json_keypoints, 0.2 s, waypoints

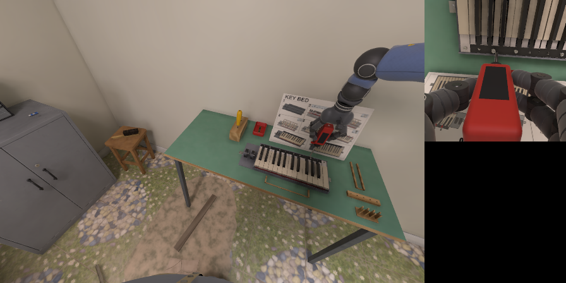R 799 -410 189, 16 -6 -98, 23 97 -2, 36, tips 0 -30 176, 15 28 177, -15 28 177. Base. Camera 131 2 705, 71 14 -69, 19 -98 -1
{"arm": {"points": [779.3, -403.3, 307.0, 792.7, -437.1, 189.3, 805.2, -382.8, 188.3], "thumb": [0.0, -30.2, 176.2], "index": [15.2, 27.7, 177.1], "middle": [-15.2, 28.1, 177.1]}, "base": [0.0, 0.0, 0.000]}

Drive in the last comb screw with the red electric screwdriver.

{"arm": {"points": [778.5, -404.6, 308.5, 793.6, -431.3, 190.6, 802.8, -391.3, 189.9], "thumb": [0.0, -2.3, 165.2], "index": [15.2, 5.9, 169.6], "middle": [-15.2, 7.0, 170.1]}}
